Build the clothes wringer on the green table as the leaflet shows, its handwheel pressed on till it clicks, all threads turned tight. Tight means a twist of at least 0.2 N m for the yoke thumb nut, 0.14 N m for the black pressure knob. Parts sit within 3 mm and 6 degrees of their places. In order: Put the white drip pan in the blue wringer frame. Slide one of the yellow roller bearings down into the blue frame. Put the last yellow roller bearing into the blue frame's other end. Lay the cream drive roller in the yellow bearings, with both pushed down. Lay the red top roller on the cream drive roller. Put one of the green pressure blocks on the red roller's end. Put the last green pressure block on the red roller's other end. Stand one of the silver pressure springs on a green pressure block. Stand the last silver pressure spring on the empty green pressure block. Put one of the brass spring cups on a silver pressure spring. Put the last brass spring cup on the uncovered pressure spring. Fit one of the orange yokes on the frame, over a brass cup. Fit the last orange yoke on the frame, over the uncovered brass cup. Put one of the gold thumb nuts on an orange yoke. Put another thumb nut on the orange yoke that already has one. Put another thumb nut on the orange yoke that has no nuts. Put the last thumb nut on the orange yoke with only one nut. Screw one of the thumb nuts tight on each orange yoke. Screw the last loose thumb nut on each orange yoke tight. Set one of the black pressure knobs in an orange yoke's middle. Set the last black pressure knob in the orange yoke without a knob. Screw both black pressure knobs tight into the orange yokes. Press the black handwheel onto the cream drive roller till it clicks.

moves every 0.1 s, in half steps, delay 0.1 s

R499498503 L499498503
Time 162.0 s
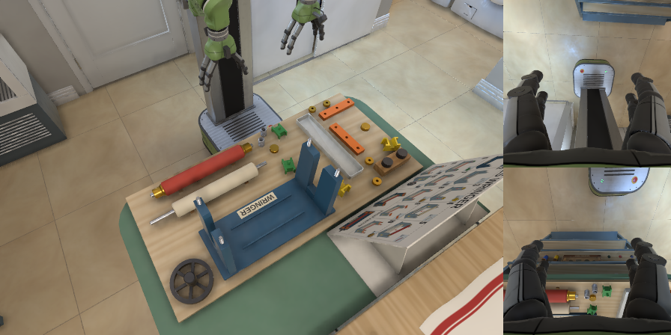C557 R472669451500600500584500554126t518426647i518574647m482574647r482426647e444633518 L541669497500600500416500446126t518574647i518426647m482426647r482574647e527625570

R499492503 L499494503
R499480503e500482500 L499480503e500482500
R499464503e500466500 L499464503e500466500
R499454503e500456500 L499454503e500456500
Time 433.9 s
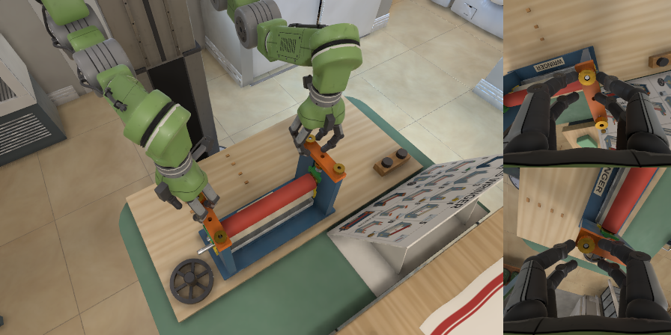C557 R465643321500600500584500446033t518475647i518524646m482525647r482476646e420602380 L532643359500600500594500535022t519519647i518481647m482480646r482519646e500608424

L499498503500494500500t500489495i500518493m500516494r500484494
Lt500478489i500533483m500530485r500470485
Lt500475487i500536480m500531482r500468482
L496498502500514500500t500477490i500532484m500518491r500482491
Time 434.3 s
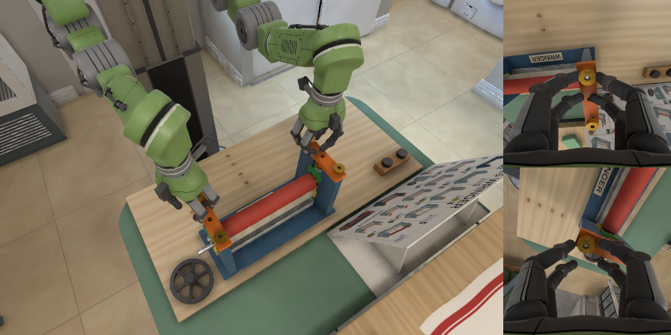C557 R465643321500600500584500446033t518475647i518524646m482525647r482476646e420602380 L533643359500600501591500541018t518517646i518483646m482495641r482505641e500608424

R496500502498498501500 L492498501500538500500t500481492i500528487m500513494r500487494
Rt501506500i500496500m500495500r500505500 L487498501500566500500t500483493i500526489m500510496r500489496
R496498502 L486498502500588500500t500485494i500523490m500508496r500492496
Rt500506500i500496500m500495500 L483498505500600500500t500487495i500520492m500506498r500494498
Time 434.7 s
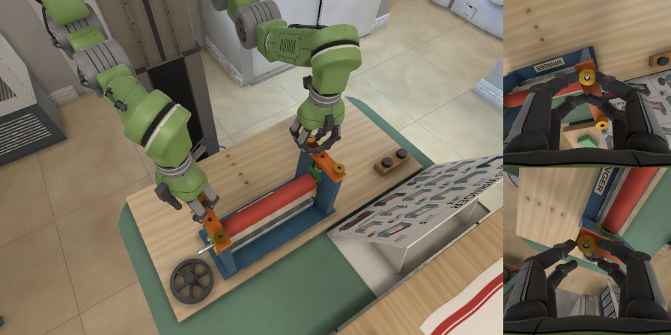C557 R464643320500600500584500446029t518478647i518523646m482523647r482478646e420602380 L531643359500600501600500508018t519517646i518483646m482494642r482505642e499606425

Rt500506500i500496500m500495500r500505500 L483498507500604500500t499489496i500518493m500503499r500497499
Rt500501499i500496500m500495500r500505500 L485498511498606501500t499490497i500516495m500501500r500499500
Rt500500499i500496500m500495500 L485498511498606501500t499491497i500514495m500500501r500501500
Ri500501500m500495500r500505500 L488498512500604500500t499492498i500511497m500498501r500502501
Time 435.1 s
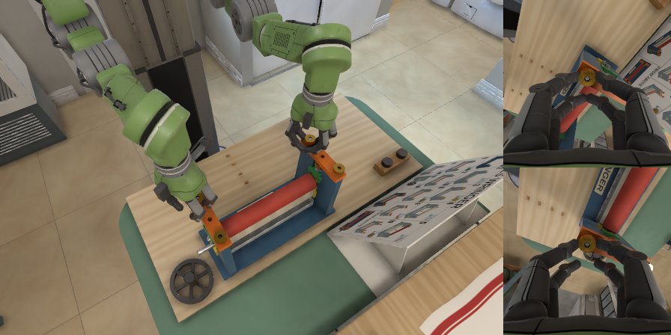C557 R464643320500600499584500446022t519482647i518520647m482517647r482483646e420602380 L528643360500600500578500437019t519518646i518483647m482493643r482506643e497602428

Ri500501500m500495500r500505500 L491500515500604500500t499493498i500509497m500497501r500503501e494492511
Rm500495500 L491500515500596500500t499495499i500507498m500495502r500505502e497500508
Rm500495500r500505500 L495498513500580500500t499496499i501506498m500494502r500506502e498504505
Rm500495500r500505500 L495498509501554502500t500498499i500503499m500498500r500502500e501504502
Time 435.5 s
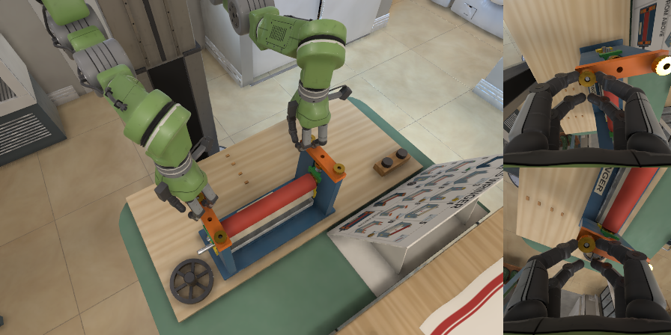C557 R464643320500600500584500446024t518481647i518520647m482511647r482488646e420602380 L527643363500600500517500402020t519518647i518482647m482490644r482510644e495602431

Rm500495500r500505500 L496500506500526500500t500499500i500501500m500503499r500497499e501504497
Rm500495500r500505500 L499500503500508500500t500501500i500499500m500503499r500497499
Rt500507498i500490497m500491496r500509496 L499498503500502500500t500501500i500499500m500501499r500499499
R499500503500504500500t500522490i500468485m500471482r500529482 Lt500502500i500498500m500498500r500502500
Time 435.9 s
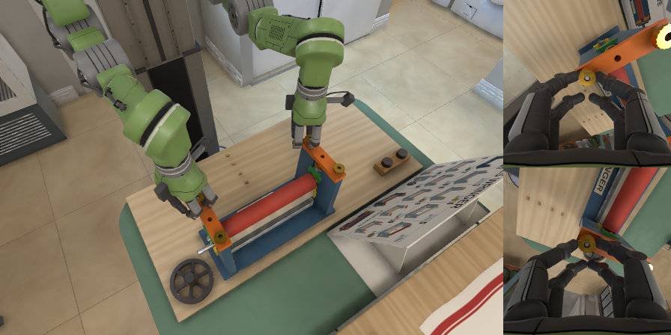C557 R464643320500600500584500446023t518481646i518520647m482507647r482493647e420602380 L526643363500600500499500400022t519519647i518480647m482490644r482510644e495602431

R497500503500510500500t500534480i500453469m500457464r500543464 Lt500503500i500498500m500497500r500503500
R495498504500516500500t500537477i500451464m500455458r500545459 Lt500506500i500494500m500490502r500510502
R495498504500522500500m500455459 Lt500504499i500496499m500489502r500511502
R495498504500526500500 Lm500490502r500510502
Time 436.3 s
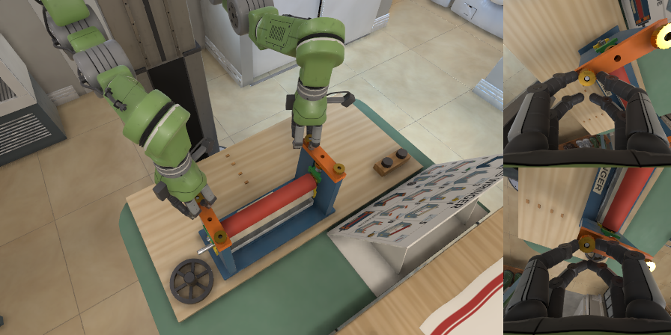C557 R464643321500600500580500440017t518484645i518517646m482504645r482495645e420603380 L526643363500600500499500400030t519523647i518477647m482485645r482515644e495602431

R495498504499526498500r500544461 Lm500493501r500507501
R495498504500524500500 Lm500496501r500504501
R497498503500520500500
R499498503500514500500e502496499
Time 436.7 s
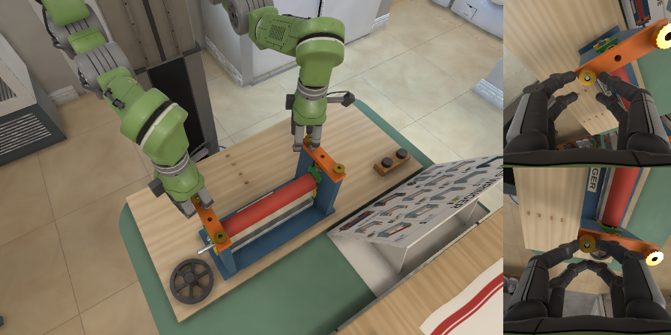C557 R463643321500600500568500427017t518484645i518517646m482504645r482495645e419605381 L526643364500600500499500400033t519524646i518475646m482476646r482523646e495602431

hold
hold
hold
hold
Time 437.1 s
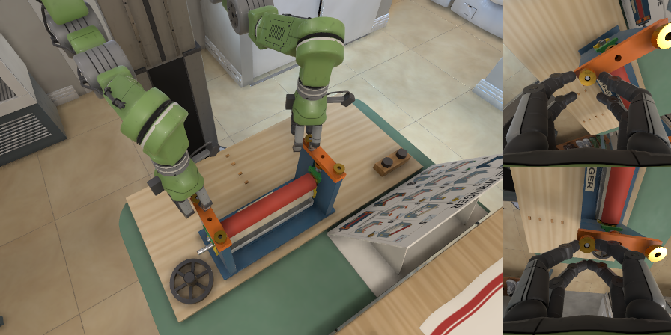C557 R463643321500600500565500424017t518484645i518517646m482504645r482495645e419604381 L526643364500600500499500400033t519524646i518475646m482476646r482524646e495602431

hold
R497498503500510500500
R497496503500518500500 L498498501t500498500i500502500m500502500r500498500
R497498503500520500500 Lt500496500i500504500m500505500r500496500
R497498503500518500500e500498500
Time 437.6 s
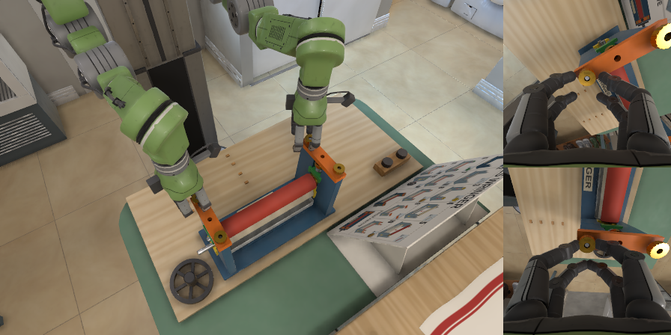C557 R463643322500600500558500418017t518484645i518517646m482504645r482495645e419605381 L526643363500600500499500400030t519523646i518477646m482477646r482523646e495602431

R497496503500512500500 Lt500496500i500504500m500505500r500496500
Lt500496500i500504500m500505500r500496500
Lt500496500i500504500m500505500r500496500
Lt500496500i500499500m500505500r500496500
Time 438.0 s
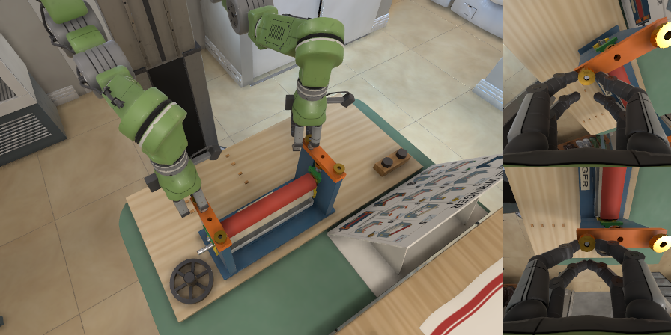C557 R462643322500600500554500416016t518484645i518517646m482504645r482495645e419604381 L526643363500600500499500400022t519518646i518480647m482483646r482518646e495602431

Lt499500500i500499500m500505500r500496500
Lm500505500r500496500
Lm500505500r500496500
Lm500505500r500496500
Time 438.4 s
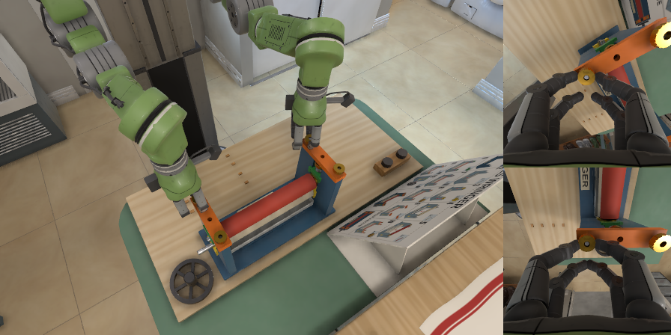C557 R462643322499600500553500415016t518484645i518517646m482504645r482495645e419604381 L526643363500600500499500400023t518518647i518479647m482489647r482514646e495602431

Lm500505500r500496500
Lm500505500r500496500
Lm500504500r500496500
L499498503500502500500m500503500r500495500
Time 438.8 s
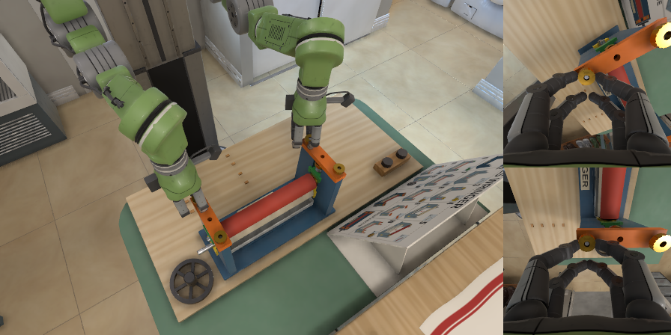C557 R462643322499600500553500415016t518484645i518517646m482504645r482495645e419604381 L526643363500600500499500400023t518518647i518479647m482494647r482509646e495602431

Rt501535478i499452464 L500498504500506500500r500495500
Ri499452464 L500498504500512500500t500493498i500510497m500510495r500491496
Ri499452464 L501500506500518500500t500478490i500531485m500531480r500471481e502506499
Ri499452464 L501500506500524500500t500466480i500546470m500545462r500457464
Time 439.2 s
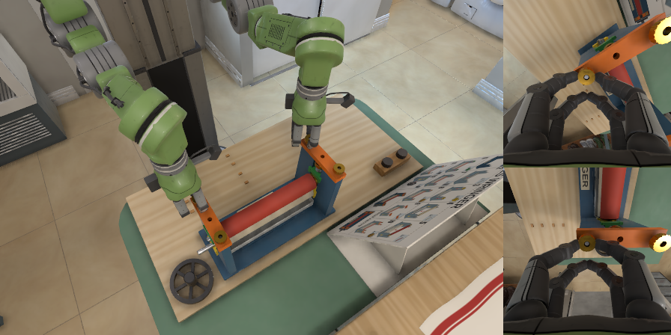C557 R462643322499600500553500415016t518484645i518517646m482504645r482495645e419604381 L526643364500600500491500400019t518516646i518481646m482495646r482506646e495602431

Ri499452464 L501498508500526500500t500464476i500549464m500547456r500454458
Ri499452464 L501498508500526500500t500465477i500549465r500455460e499502503
Ri499452464 L501498506500522500500m500546457e500506500
Ri499452464 L501498506500516500500
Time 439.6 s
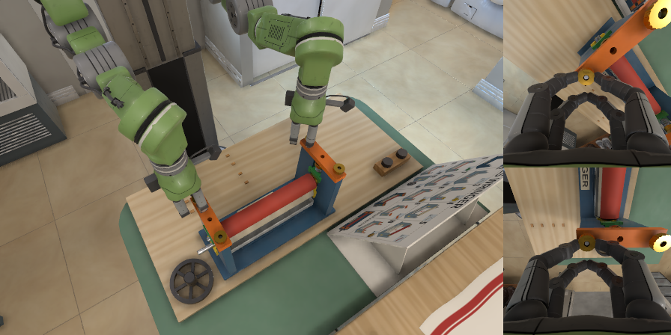C557 R462643322500600500553500416016t518484645i518517646m482504645r482495645e419605381 L526643364500600501474500404017t519515645i518482645m482497646r482505645e495602432

Ri499452464 L502498506500510500500t499466478
Ri499452464
Ri499452464
Ri499452464
Rt500528485i499461476m500463472r500536473
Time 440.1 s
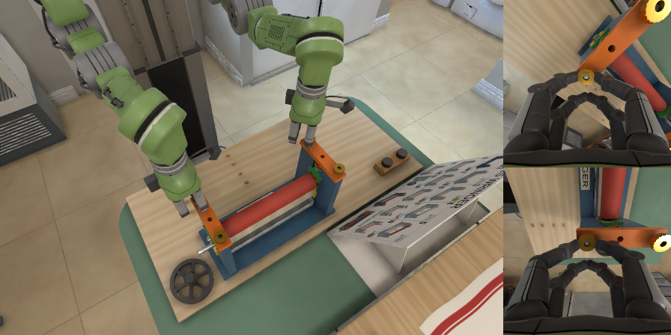C557 R462643322500600500553500415016t518484645i518517646m482504645r482495645e419604381 L526643365500600501470501405017t519515645i518482645m482497646r482505645e495602432

Rt500510496i499485494m500486493r500514493 L502498506497510499500
Rt500499500i500500501m500500501r500500501 L502498506497518499500
R502498504t500499500i500501500m500501500r500499500 L502498506500520500500
Rt500499500i500501500m500501500r500499500 L502498506500518500500
Rt500499500i500501499m500501499r500499499 L502498506500514500500
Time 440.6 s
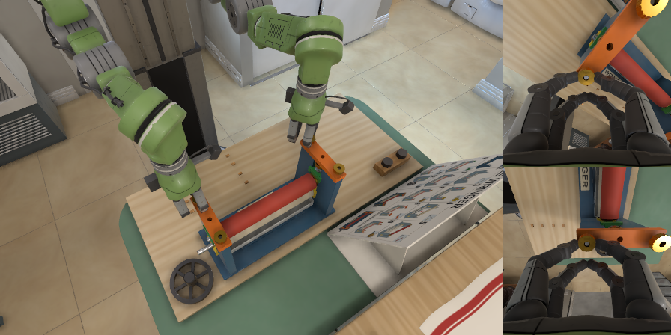C557 R462643322500600500553500415022t518482646i518519647m482507646r482493646e419604381 L526643365500600500460500408017t519515645i518482645m482497646r482505645e495602433

Rt500495500i500505500m500506500r500494500
Rt500490500i500509500m500515500r500485500
Rt500492500m500516500r500485500
Rt500497500i500503500m500512500r500488500
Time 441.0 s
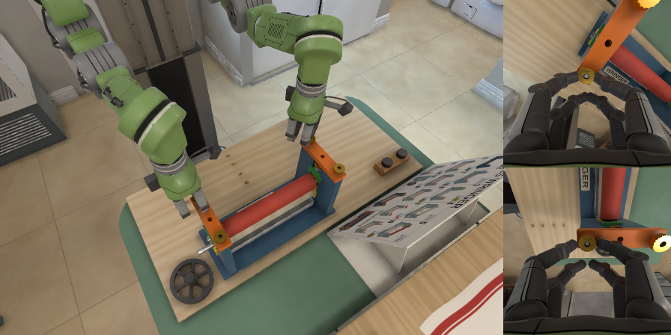C557 R462643322500600500553500415034t518475646i518525646m482515646r482485646e419604381 L526643365500600500457500410016t518515645i518482645m482497646r482505645e495602433

Rt500502501i500498500r500494501
Rm500503501r500497501
hold
Rt500501500
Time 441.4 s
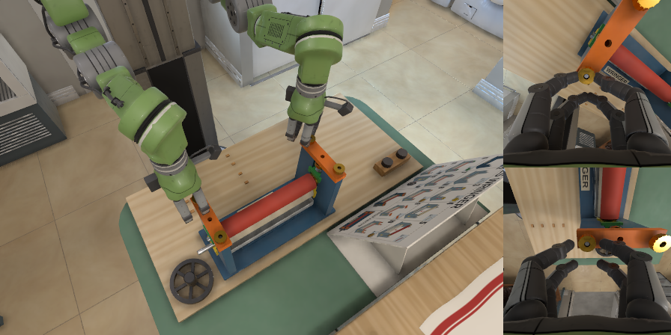C557 R462643322500600500553500415034t518475647i518525646m482524647r482476647e419605381 L526643365500600500456500410016t518515645i518482645m482497646r482505645e495602433

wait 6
R503498503
hold
hold
hold
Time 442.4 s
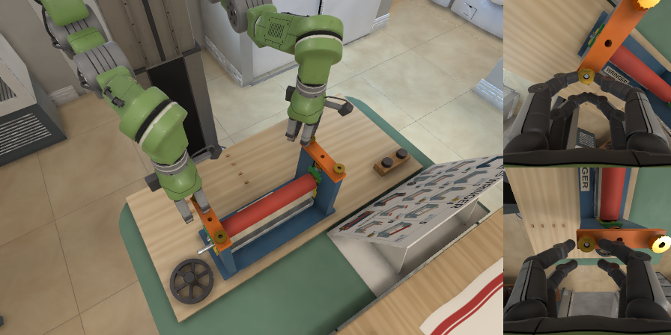C557 R463643322500600500553500415033t518475647i518525646m482525647r482476647e419604381 L526643365500600500456500410016t518515645i518482645m482497646r482505645e495602433

R503500501 Lt500481491i501528486m500528482r500473483
R503500503t500503500i500498500m500496500r500503500 Lt500499500i500501500m500501500r500499500
Rt500505500i500495500m500494500r500505500 Lt500501500i500499500m500499500r500501500
Rt500505500r500505500 Lt500501500i500499500m500499500r500501500
R501498502t500505500i500495500m500494500r500505500 Lt500501499i500499499m500499499r500501499
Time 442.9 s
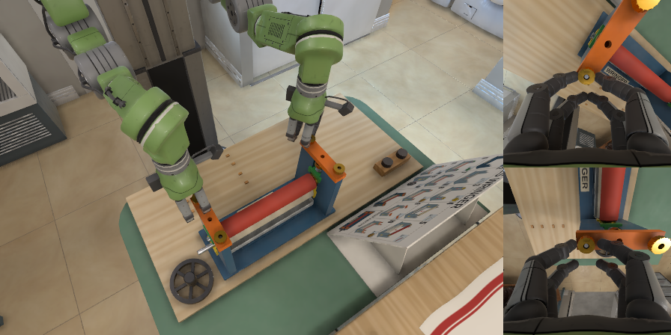C557 R463643322500600500553500416026t518479647i518521646m482520647r482480647e419605381 L526643365500600500456500410022t518518646i518480646m482494647r482508646e495602433

Rt500501500i500495500m500494500r500505500 Lt500501499i500499499m500498499r500501499
Ri500495500m500494500r500505500 L499498503t500509500i500491500m500488500r500512500
Ri500495500m500494500r500505500 Lt501511501m500483501r500515501
Ri500501500m500494500r500505500 Lt501509501i500494501m500484501r500514501
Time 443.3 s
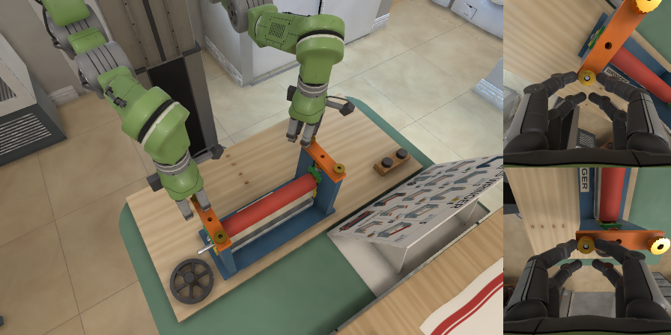C557 R463643322500600500554500416022t518479647i518517647m482514647r482485647e419604381 L527643365500600500456500410035t518525646i518474646m482486646r482516646e495601433

Ri500501500m500494500r500505500 Lt500502501i500499501
Rm500494500r500505500 Lt500497500i500503501
Rm500494500r500505500 Lt500496500i500504500
Rr500505500 Li500503500
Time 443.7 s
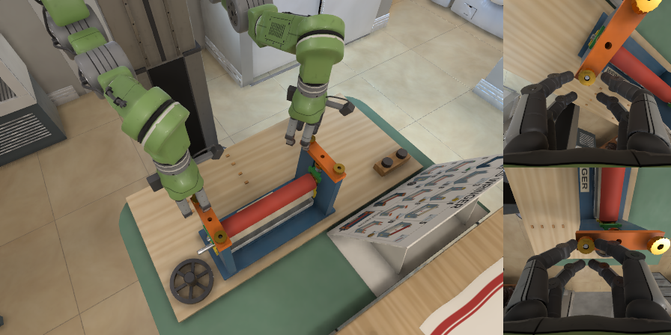C557 R463643322500600500554500416023t518479647i518519647m482507647r482490647e419604381 L527643365500600500456500410036t518526646i518474647m482476647r482524647e495601433

Rr500505500
Rt500515494i500480492m500481489r500518490
Rt500524489i500467483m500469479r500530480
Rt500520491i500474487m500474483r500524484
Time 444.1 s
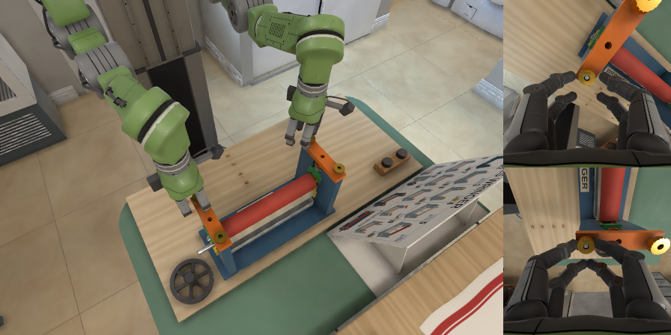C557 R463643322500600500554500416018t518482646i518516646m482504646r482494646e419605381 L527643365500600500456500410033t518525646i518475646m482476647r482524647e495601433

R498498501499502498500t500520492i500473487m500474484r500525485
R496498502499508498500t500522491i500471486m500471482r500527484
R495498504500516500500t500524489i500469483m500469479r500529481e498494501
R495498504500524500500t500527487i500464479m500465475r500534477
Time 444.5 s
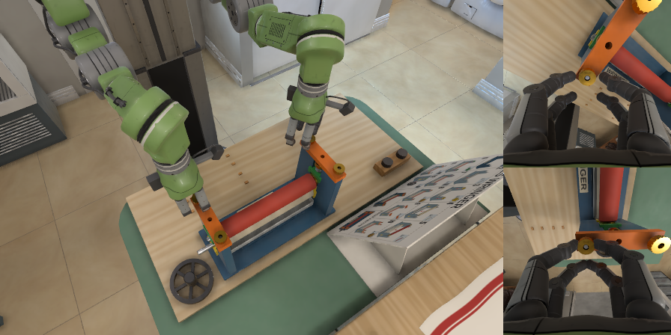C557 R463643322500600500549500413017t518482646i518516646m482504646r482494645e419605381 L527643365500600500456500410033t518525646i518475646m482476647r482524647e495601433

R495498504500530500500t500530484i500459474m500461470r500538472e497492503 Le504514494
R495498504500528500500t500533481i500456470m500458465r500541467
R495498504500522500500t501536478i500452464m500455459r500544461
R494498502500514500500t501536477i500452463m500454458r500545460
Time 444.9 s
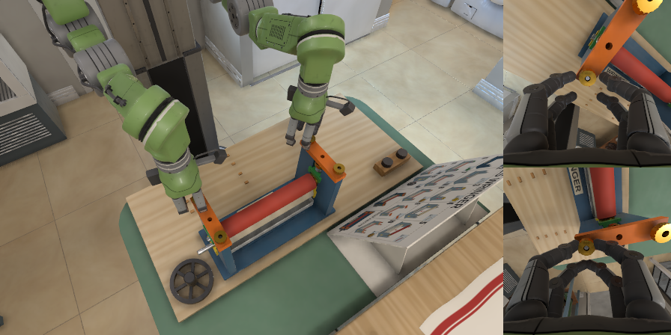C557 R463643323500600500532500405016t517483646i518515646m482503646r482494645e419604382 L527643365500600500456500410033t518525646i518475646m482476647r482524647e495603432

hold
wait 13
L496498500
hold
hold
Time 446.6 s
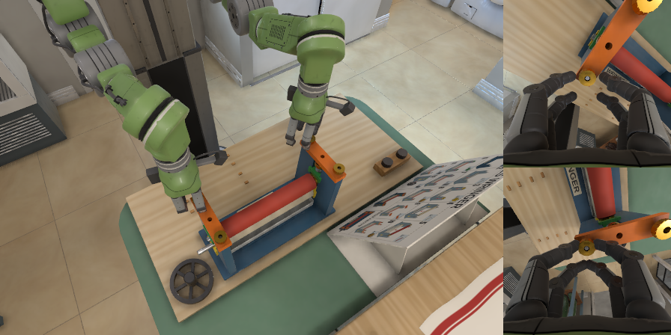C557 R463643323500600500530500405016t518484645i518516646m482503646r482494645e419604382 L527643365500600500456500410033t518525646i518475646m482476647r482524647e495603432

hold
R493496499t501519492i499471486m500473483r500527484
Rt500499500i500499500m500499500r500501500 L495498504t500498500i500502500m500504500r500497500
Ri500501500m500501500r500499500 Lt500496500i500505500m500506500r500495500
R494498501500504500500t500499500i500501500m500501500r500499500 Lt500496500
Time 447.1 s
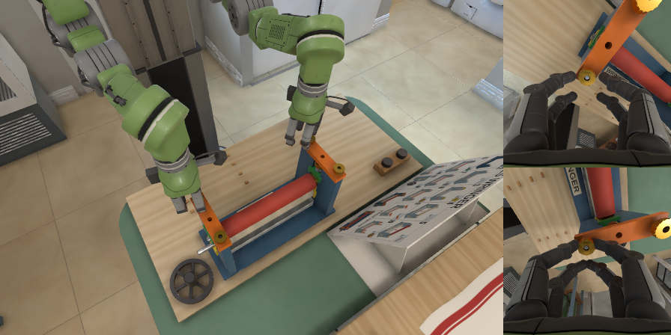C557 R463643323500600500530500405021t518481646i518517647m482505647r482492646e419604382 L526643366500600500456500410030t518523646i518477646m482478647r482522647e495603433

Rt500500499i500501499m500501499r500499499 Lt500496500i500505500m500506499r500495500
Rt500499499i500501499m500501499r500498499 Lt500496500i500505500m500506499r500495500
Rt500491500i500508500m500512500r500488500 Lt500496500i500501500m500506500r500495500
Rt500489500i500509500m500518500r500485501 Lt500496500i500499500r500495500
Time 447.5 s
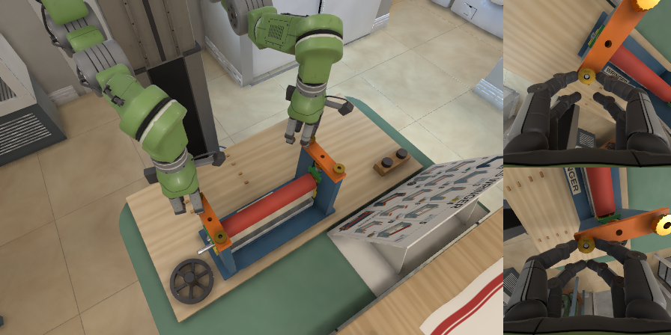C557 R463643323500600500529500404026t518478646i518520646m482508646r482489645e419604382 L526643366500600500456500410022t518518646i518480647m482485646r482516647e495603432

Rt500492501i500506501 Lt500501500m500504500r500495500
Rt501499500i500501500 Lt500501500m500505500r500495500
Rt501504500 Li500501500m500505500r500495500
Rt500505500r500498500 Lm500505500r500495500
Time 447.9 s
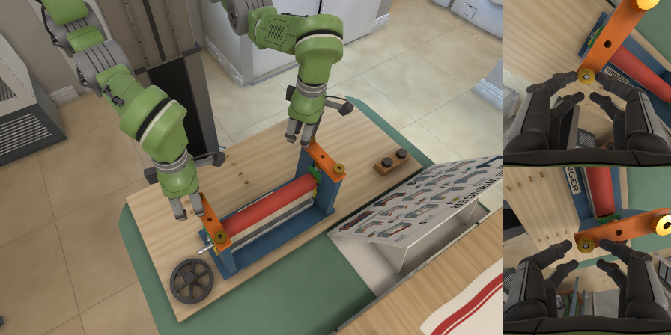C557 R463643323500600500529500404037t519472646i518525646m482524646r482477647e419604382 L526643365500600500456500410024t518519647i518479647m482490647r482511647e495603432

Ri500499500 Lm500505500r500495500
Lm500505500r500495500
Lt500492497i500512496m500510495r500490495
Lt500477490i500533484m500530481r500470481
L499500503500508500500t500466481i500547470m500542465r500458465
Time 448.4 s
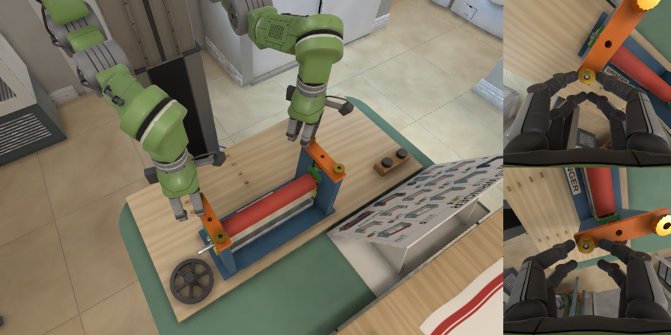C557 R463643323500600500529500404033t518475646i518525646m482524646r482475647e419604382 L526643366500600500456500410020t518518646i518481646m482495646r482506646e495603432

L502498504500516500500t500467481i500546470m500542465r500458466
L502498506500524500500t500465478i500548465m500544460r500456461
Re501498497 L504498505499528498500t500465477i500549463m500544459r500456460e502506499
L504498505499528498500i500549464
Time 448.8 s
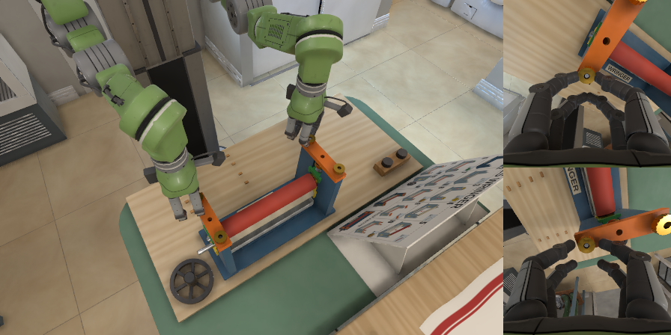C557 R462643323500600500529500404033t518475646i518525646m482524646r482475647e419604382 L526643366500600501445500416016t519515645i518483646m482496645r482505645e495603433

L503496503498524501500t499465478
hold
hold
hold
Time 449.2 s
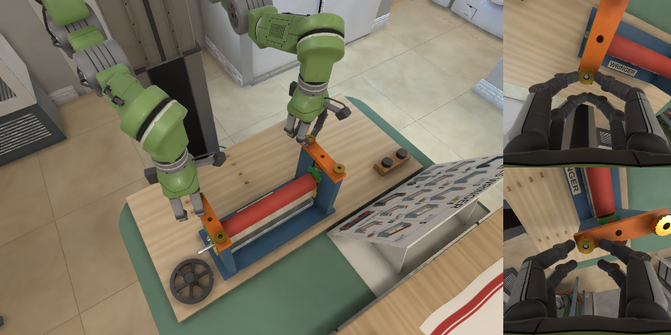C557 R463643323500600500529500404033t518475646i518525646m482524646r482475647e419604382 L527643367500600500435500424017t519515645i518482646m482496645r482505645e495603433

hold
hold
hold
R498498501
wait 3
R499486503 L501498502t499481491i500529486m500526483r500474484
R496472502497496499500 L501498502499504498500t500499500i500501500m500501500r500499500
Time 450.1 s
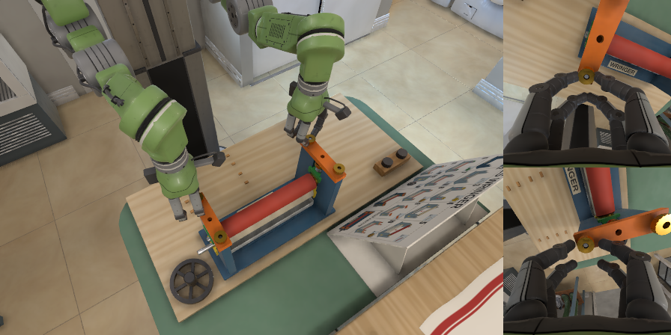C557 R462642323500600500528500404033t518475646i518525646m482524646r482475647e419603382 L527643366500600500436500424017t519515645i518482646m482496645r482505645e495603433

R491468495497472499500 Lt500501500i500499500m500499500r500501500
R484474489496444500500 Lt500501500i500499500m500499500r500501500
R481482486496428500500 Lt500501499i500499499m500499499r500501499
R479492487496424500500 Lt500502499i500498499m500499499r500502499
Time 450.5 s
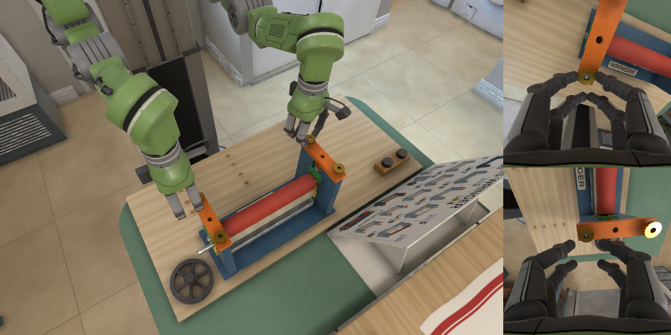C557 R460637320501600497559497419033t518475646i518525646m482524646r482475647e417599382 L527643366500600500434500425022t519518646i518480646m482493646r482508646e495603433

R478496485496422500500 Lt500509500i500492500m500488500r500512500
R478496485494422501500 Lt499510501m500484501r500515501
R477496486494422502500 Lt499507501i500495501m500485501r500514501
R477498486494420502500 Lt500501501i500500501
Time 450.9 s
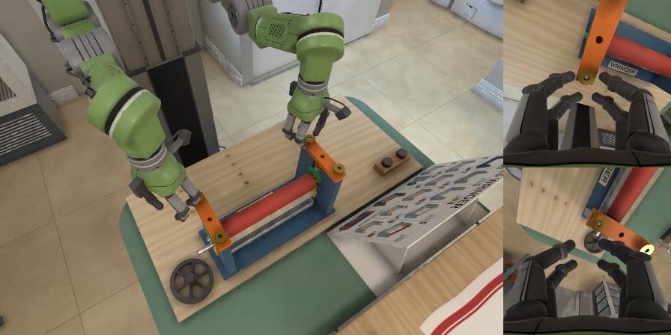C557 R456636317503600495593496464033t518475646i518525646m482524646r482475647e415597383 L527643366500600500434500425038t518527646i518473646m482480646r482520646e495603433

R477498486495420504500 Lt500497500i500503500m500495500
R477498486495422504500
R479498487495422504500
R477500488495422504500
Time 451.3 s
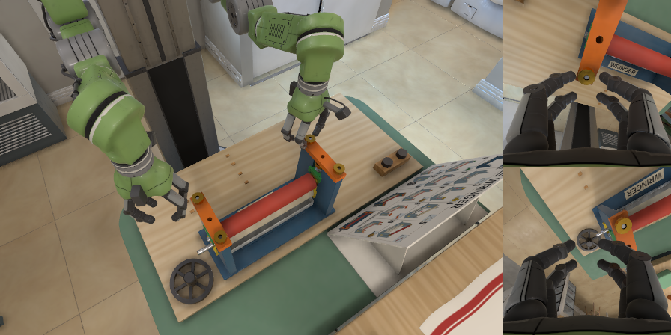C557 R451636313504600493598498522033t518475646i518525646m482524646r482475647e413598382 L527643366500600500434500425033t519524646i518475647m482476646r482524646e495603433

R477498488495422504500
R476498489496422506500
R476498489496422506500
R477498486496420506500
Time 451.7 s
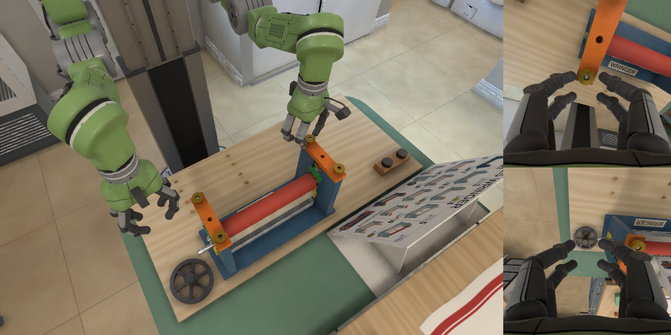C557 R446636311504600493570502571033t518475646i518525646m482524646r482475647e411598381 L527643366500600500434500425033t518524646i518476646m482475646r482524646e495603433

R477498486496420506500
R476498489496422506500
R476498489496422506500
R476496489498422505500
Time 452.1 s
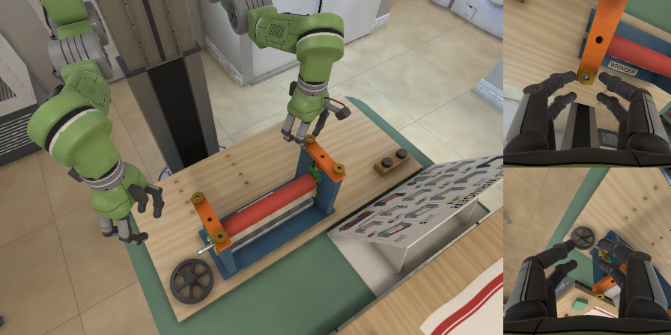C557 R441636307504600493520506598033t518475646i518525646m482524646r482475647e410597380 L527643366500600500434500425033t518524646i518476646m482475646r482524646e495603433

R474496490499422507500
R474496490499420507500
R474496490498420505500
R474498490500422504500
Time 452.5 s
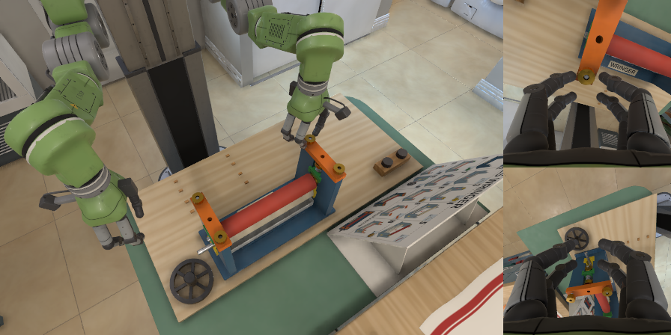C557 R436636304503600494462507592033t518475646i518525646m482524646r482475647e409596378 L527643366500600500434500425033t518524646i518476646m482475646r482524646e495603433

R474496490500422504500
R471496489501422506500
R472496490501420506500
R472496490502420504500
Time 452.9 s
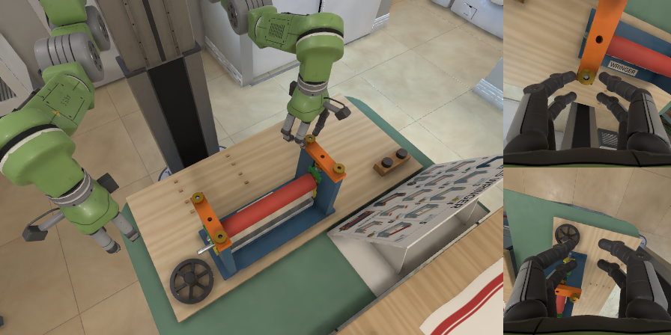C557 R430635302502600497418503557033t518475646i518525646m482524646r482475647e407594375 L527643366500600500434500425033t518524646i518476646m482475646r482524646e495603433

R470496491502422504500
R469496489502422504500
R467498490501420502500
R467498490501422502500
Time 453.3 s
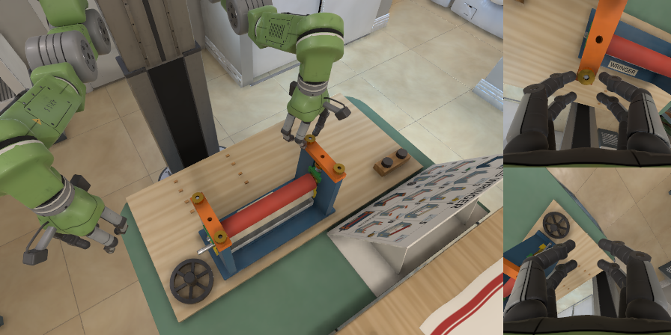C557 R424635299501600499400501503033t518475646i518525646m482524646r482475647e405591373 L527643366500600500434500425033t518524646i518476646m482475646r482524646e495603433

R473498492501436502500
R478498494501454502500
R487500499500476500500
R496498502500492500500
